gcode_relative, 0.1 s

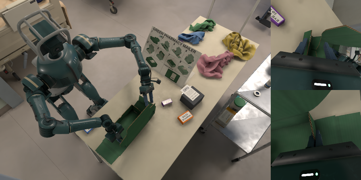R 617 -125 19, 49 -2 -87, -5 -100 -1, 2. L 630 164 116, 55 -47 -69, -5 -84 54, 56. Base. Camera 909 -384 1248, -31 43 -85, 81 58 0

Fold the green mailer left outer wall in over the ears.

T1 G91 G1 X0.0 Y0.0 Z0.0 A0.0 B0.0 C0.0 S0.0
T2 G91 G1 X0.3 Y17.7 Z-3.9 A-3.2 B0.1 C0.0 S56.1
